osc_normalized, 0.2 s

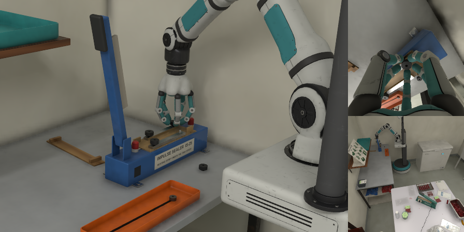R 617 -164 899, 0 0 -100, -100 7 0, 28, tips 0 -22 145, 21 -9 145, 15 17 146, -10 18 145, -20 -6 145. Base. Camera -454 1107 1498, 61 -72 -33, -75 -66 5

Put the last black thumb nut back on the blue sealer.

[0.000, 0.000, 0.000, 0.000, 0.000, 0.000, 0.58, 0.000, -0.010, 0.006, 0.010, 0.005, 0.006, 0.001, 0.015, 0.007, -0.018, 0.008, 0.010, -0.013, -0.009, 0.006, 0.000, 0.000, 0.000]
